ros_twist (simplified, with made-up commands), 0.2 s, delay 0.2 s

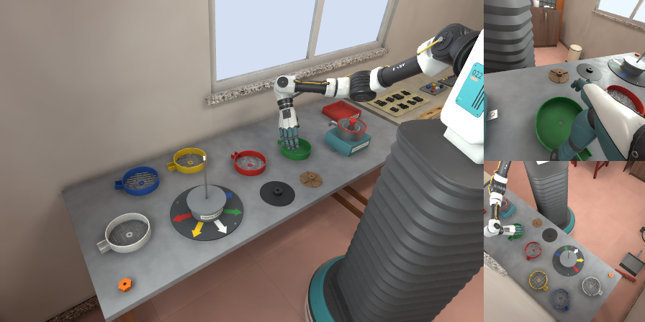R 326 -433 62, -40 14 -91, 32 95 0, 96, tips 15 -36 106, 21 129 107, 4 130 108, -12 131 104, -30 124 85. Base. Camera 738 582 790, -13 -77 -63, -99 14 3

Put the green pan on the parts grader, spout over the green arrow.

twist: {linear: {x: 0.004, y: 0.000, z: -0.044}, angular: {x: 0.00, y: 0.00, z: 0.00}}
gripper: {position: 0.096}
thumb: {thumb_x: 0.000, thumb_y: 0.000, thumb_z: 0.000}
index: {index_x: 0.000, index_y: 0.000, index_z: 0.000}
middle: {middle_x: 0.000, middle_y: 0.000, middle_z: 0.000}
ring: {ring_x: 0.000, ring_y: 0.000, ring_z: 0.000}
little: {little_x: 0.000, little_y: 0.000, little_z: 0.000}
cmd_vel: {linear: {x: 0.000, y: 0.000}, angular: {z: 0.00}}
